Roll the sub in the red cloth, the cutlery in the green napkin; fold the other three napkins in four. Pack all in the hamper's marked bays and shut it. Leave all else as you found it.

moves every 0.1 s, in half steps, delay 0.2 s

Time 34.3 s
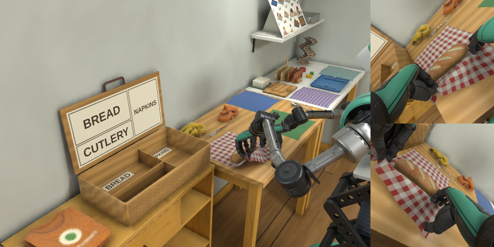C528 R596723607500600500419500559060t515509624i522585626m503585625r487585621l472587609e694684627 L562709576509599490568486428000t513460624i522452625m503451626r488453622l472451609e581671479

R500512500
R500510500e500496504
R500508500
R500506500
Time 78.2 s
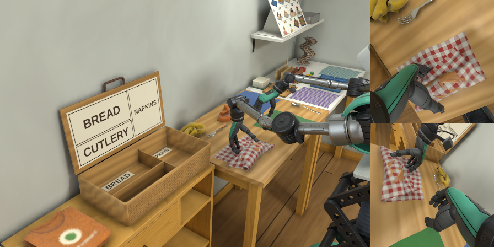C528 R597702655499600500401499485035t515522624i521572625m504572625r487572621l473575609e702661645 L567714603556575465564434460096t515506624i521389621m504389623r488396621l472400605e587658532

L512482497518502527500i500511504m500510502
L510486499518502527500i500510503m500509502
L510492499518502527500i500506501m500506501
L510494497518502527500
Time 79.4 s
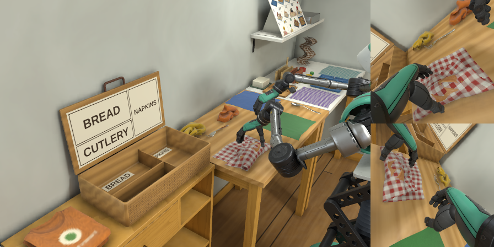C528 R597702655499600500401499485035t515522624i521572625m504572625r487572621l473575609e702661645 L572710603501600499584498445090t515506624i521401625m504401625r488400621l472400605e582672504

L520502493518502529500
L518502493516502527500
L512500495511500517500
L504500498
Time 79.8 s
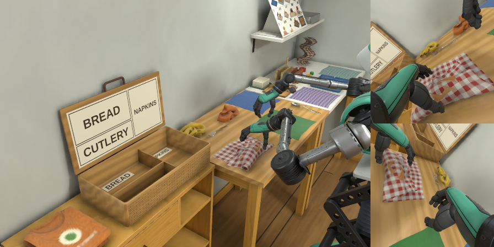C528 R597702655499600500401499485035t515522624i521572625m504572625r487572621l473575609e702661645 L575710602481597512581523446090t515506624i521401625m504401625r488400621l472400605e584675498

hold
hold
hold
hold
L485504481502504504500
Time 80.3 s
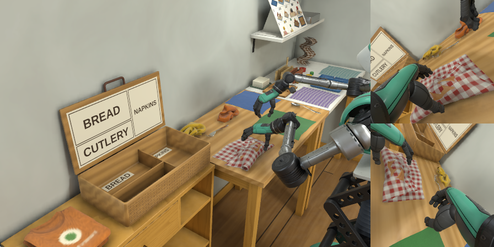C528 R597702655499600500401499485035t515522624i521572625m504572625r487572621l473575609e702661645 L575710601478597514581526447090t515506624i521401625m504401625r488400621l472400605e584676497

L473510464505506508500
L473514460507506510500
L482516471507506508500
L489518487504504506500
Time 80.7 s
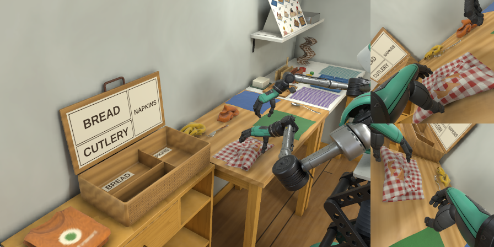C528 R597702655499600500401499485035t515522624i521572625m504572625r487572621l473575609e702661645 L570712595474595519577532445090t515506624i521401625m504401625r488400621l472400605e583675489

L494518496
L498518502
L498518502
L498520502
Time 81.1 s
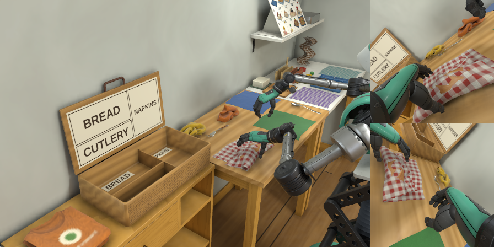C528 R597702655499600500401499485035t515522624i521572625m504572625r487572621l473575609e702661645 L569716595472594520576534444090t515506624i521401625m504401625r488400621l472400605e584676486

L498520500e498500500
L500512500
L500504500
hold
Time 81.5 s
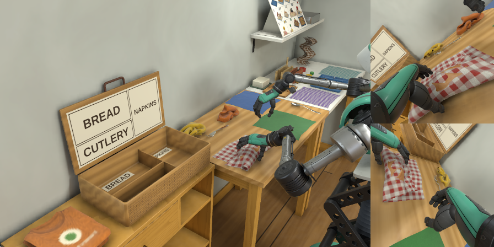C528 R597702655499600500401500485035t515522624i521572625m504572625r487572621l473575609e702661645 L569719595472594520576534444090t515506624i521401625m504401625r488400621l472400605e584676487

hold
Lt500497500i500504500m500502500r500503500
Lt500495500i500506500m500505500r500506500l500501501
Lt500495500i500506500r500506500
Lt500495500i500506500m500505500r500506500l500503501
Lt500495500i500506500m500505500r500506500l500505502
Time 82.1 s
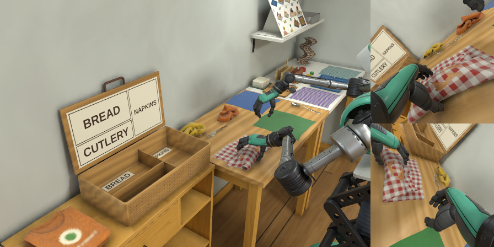C528 R597702655499600500401499485035t515522624i521572625m504572625r487572621l473575609e702661645 L569719595472594520576534444079t515500624i521408625m504405625r488406621l472402606e584676487

Lt500495500i500506500m500505500r500506500l500505502
Lt500495500i500506500m500505500r500506500l500506502
Lt500495500i500506500m500505500r500505500l500505501
Lt500495500i500506500m500505500r500505500l500503500
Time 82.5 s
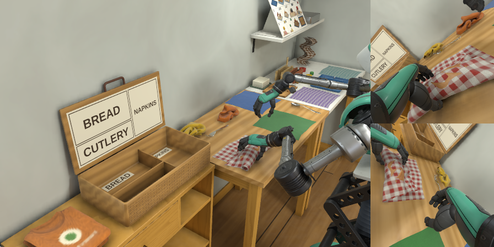C528 R597702655499600500401499485035t515522624i521572625m504572625r487572621l473575609e702661645 L569719595472594520576534444067t515495624i521415625m504411625r488413621l473411609e584676487

Lt500496500i500506500m500505500r500505500l499499499
Lt500495500m500505500r500505500
Lm500505500r500505500l499497498
Li500501500m500505500r500505500l499497498
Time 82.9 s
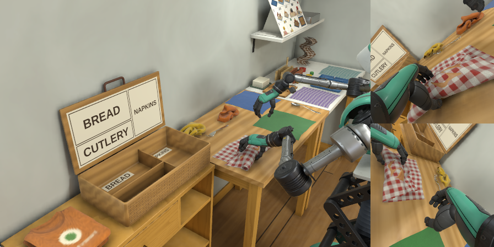C528 R597702655499600500401499485035t515522624i521572625m504572625r487572621l473575609e702661645 L569719595472594520576534444060t515493624i521418625m504418625r488419621l473417611e584676487

Lt500499500m500505500r500505500l499492498
Lt500499500m500506500r500505500
Lt500499500r500505500
Lm500506499r500505500
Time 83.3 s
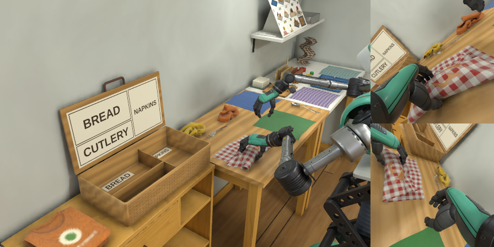C528 R597702655499600500401499485035t515522624i521572625m504572625r487572621l473575609e702661645 L569719595472594520576534444060t515494624i521419625m504421626r488424622l473412610e584676487

Lt500498500m500506499r500505500
Lm500506499r500505500
Lt499498500m500506499r500505500
Lr500506500
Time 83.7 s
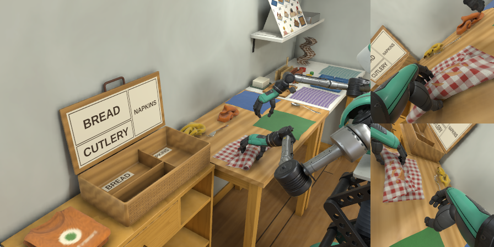C528 R597702655499600500401499485035t515522624i521572625m504572625r487572621l473575609e702661645 L569719595472594520576534444060t516497624i521419625m504424626r488428622l472410609e584676487

Lm500506499r500506500
Lr500507499
Lt499496500m500506499r500507499
Lt499496500r500502499
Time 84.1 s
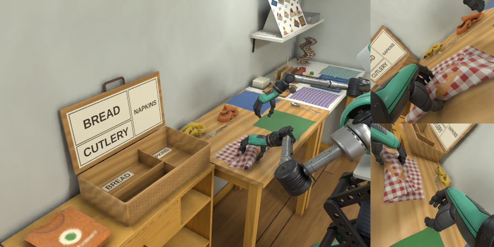C528 R597702655499600500401499485035t515522624i521572625m504572625r487572621l473575609e702661645 L569719595472594520576534444061t516499624i521419625m504426626r487431623l472410609e584676487

Lm500501499r501497499
Lt499491501i500503500m500502499
Lt499497500i500502500m500501499r500504500l500502500
Li500505500m500501500l500504500
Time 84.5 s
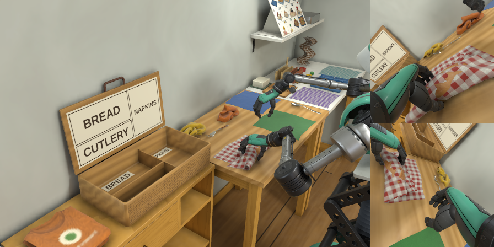C528 R597702655499600500401499485035t515522624i521572625m504572625r487572621l473575609e702661645 L569719595473594520576534444060t516498624i521420625m504425625r488429622l472410609e584676487

Lt499498500i500505500m501501500r500506500l500505500
Li500505500r500507499l500505500
Li500505500r501503499l500505500
Li500505500l500505500
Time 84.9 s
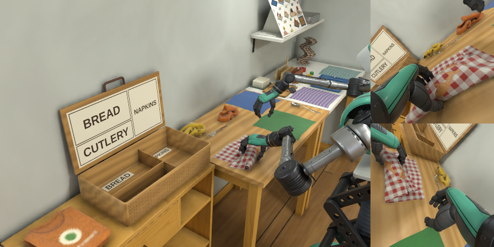C528 R597702655499600500401499485035t515522624i521572625m504572625r487572621l473575609e702661645 L569719595472594520576534444060t516499624i521423626m504426625r487432622l472418609e584676487

Li500506500l500505500
Ll500505500
Lt499495501i500502500m500501500r500500499l500507500
Lt499490501i500504499m500502500l500507500
Lt499488501i500506499
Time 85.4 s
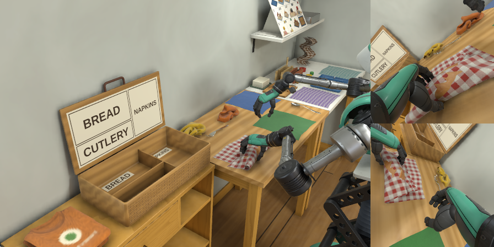C528 R597702655499600500401499485035t515522624i521572625m504572625r487572621l473575609e702661645 L569719595472594520576534444060t516500624i521424626m504426625r488431622l472424609e584676487

Lm500502499
Lt500489500
hold
Lr500501500
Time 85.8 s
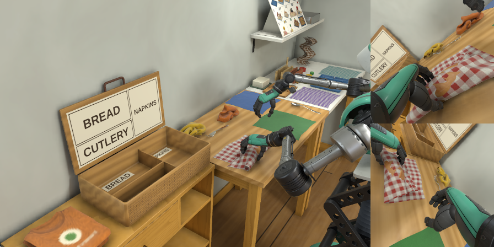C528 R597702655499600500401499485035t515522624i521572625m504572625r487572621l473575609e702661645 L569719595473594520576534444059t515499624i522424626m504426625r488430622l472430609e584676487

hold
hold
hold
Li499506499
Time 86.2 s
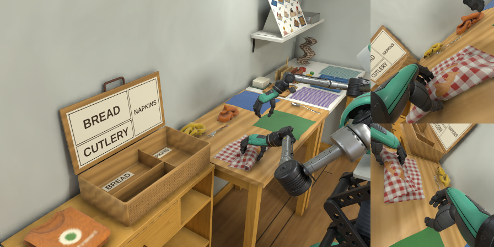C528 R597702655499600500401499485035t515522624i521572625m504572625r487572621l473575609e702661645 L569719595473594520576534444059t515499624i522424626m504426625r488430622l472430609e584676487

hold
hold
hold
hold
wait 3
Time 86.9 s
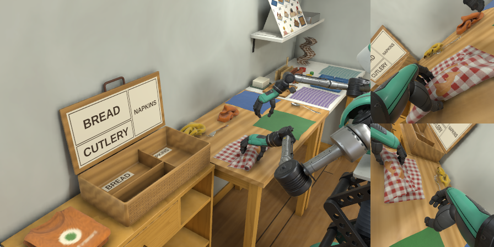C528 R597702655499600500401499485035t515522624i521572625m504572625r487572621l473575609e702661645 L569719595473594520576534444058t515499624i521424626m504426625r487430622l472430609e584676487

hold
R503500492500508504500t500494500i500506500m500506500r500507500l500506500 L494498502491500489500
R509500483499516508500t500488500i500512500m500512500r500512500l500510500 L490498507482500475500
R510500477499520508500t500484500i500516500m500516500r500515500l500515499 L489496509478500470500
R510500475499522508500t500483500i500517500m500517500r500517500l500515497 L490494507478500470500
R508500473499522510500t500486500i500513500m500513500r500513500l500512497 L492496507478502468500
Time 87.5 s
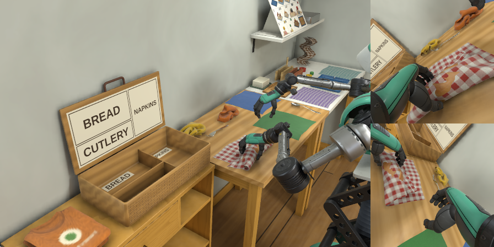C528 R598702651495600501400495496064t515508624i521587625m504587625r487587622l472589609e706661645 L568719596489599508580514441058t515498624i521424626m504426625r487430622l472430609e582674491

R508498471499520510500 L494496504478500470500
R508498467501518510500 L496498504478500472500
R509498465501518510500 L496500502480500473500
R509498461501520510500 L496500500482500475500
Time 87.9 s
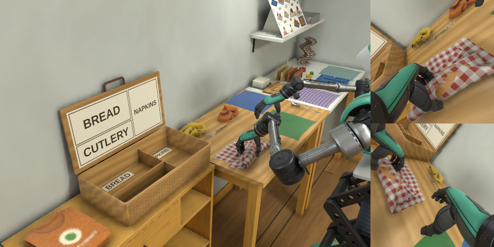C528 R599702646488599502401488509085t515496624i521597625m504597625r487597622l472598606e712663644 L567719596508600494580490441058t515498624i521424626m504426625r487430622l472430609e581671498

R509496459501520508500 L498500500482500475500e497484534
R507496455501518508500 L498502500480500475500
R507496455501518510500 L498502502480500475500
R505498456501518510500 L498502502482500475500
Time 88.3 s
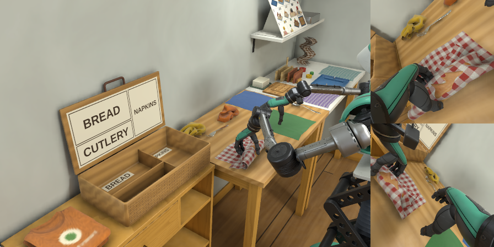C528 R601701638482598505404482523085t515496624i521597625m504597625r487597622l472598606e716665642 L567719596526595481576468444058t515498624i521424626m504426625r487430622l472430609e580668505

R501498458503518508500e495522488 L500502500482500475500
R497500458503518508500 L500502500482500475500
R495500458502518506500 L498502500482500477500
R495500460502518506500 L498500500484500479500
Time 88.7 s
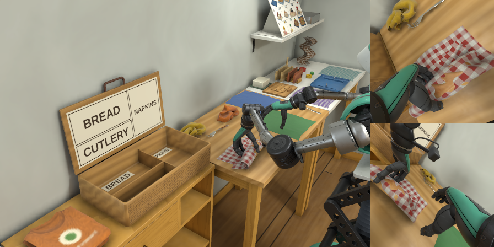C528 R601701629476597510410475535085t515496624i521597625m504597625r487597622l472598606e715670639 L568719596543585469568447450058t515499624i521424625m504426625r487430622l472430609e581666514

R493498458502516506500 L500500500484500479500
R491500459502516506500 L500498500482500477500
R489502457502516506500 L500498500482500477500
R487500459504518506500 L500498500484500477500
